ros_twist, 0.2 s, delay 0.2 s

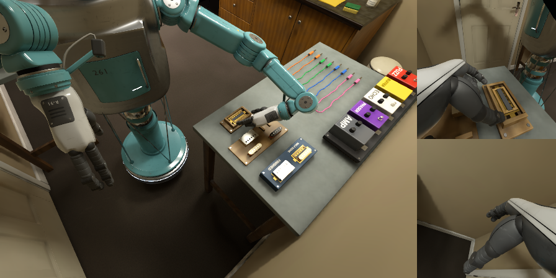R 552 -33 349, 0 0 -100, 100 0 0, 96, tips 15 -12 123, 21 106 124, 4 106 125. L 389 416 61, -65 -22 -73, -33 95 1, 47, tips 15 -4 124, 16 -90 125, 6 -43 74. Base. Camera 795 92 700, -49 20 -85, 37 93 1

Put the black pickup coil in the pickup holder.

right_twist: {linear: {x: 0.000, y: 0.000, z: 0.000}, angular: {x: 0.00, y: 0.00, z: 0.00}}
right_gripper: {position: 0.096}
right_thumb: {thumb_x: 0.000, thumb_y: 0.000, thumb_z: 0.000}
right_index: {index_x: 0.000, index_y: 0.000, index_z: 0.000}
right_middle: {middle_x: 0.000, middle_y: 0.000, middle_z: 0.000}
left_twist: {linear: {x: 0.136, y: 0.147, z: 0.033}, angular: {x: 0.30, y: -0.86, z: 0.00}}
left_gripper: {position: 0.051}
left_thumb: {thumb_x: 0.000, thumb_y: 0.000, thumb_z: 0.000}
left_index: {index_x: 0.000, index_y: 0.000, index_z: 0.000}
left_middle: {middle_x: 0.000, middle_y: 0.000, middle_z: 0.000}
cmd_vel: {linear: {x: 0.000, y: 0.000}, angular: {z: 0.00}}
